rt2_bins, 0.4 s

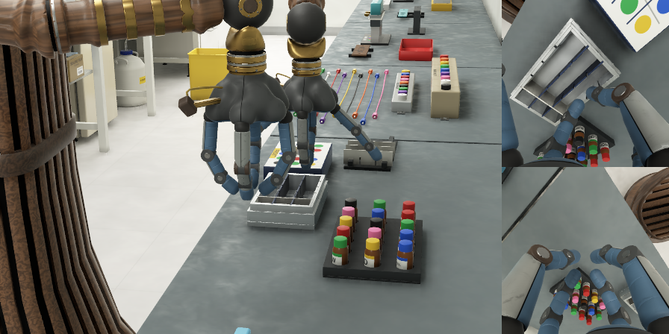R 488 -469 194, 0 0 -100, 0 100 0, 29, tips 0 -24 179, 24 0 179, 0 24 178, -24 0 178. L 545 -41 100, 1 -3 -100, 7 100 -3, 11, tips 0 15 179, 140 0 162, 0 -15 179, -143 0 160. Camera 676 -1697 625, -14 94 -31, 99 14 -2

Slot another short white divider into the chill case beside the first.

0 128 128 128 128 128 128 218 128 128 128 128 128 128 128 128 128 128 128 128 155 198 128 129 128 126 241 128 128 128 129 128 127 128 128 128 128 128 128
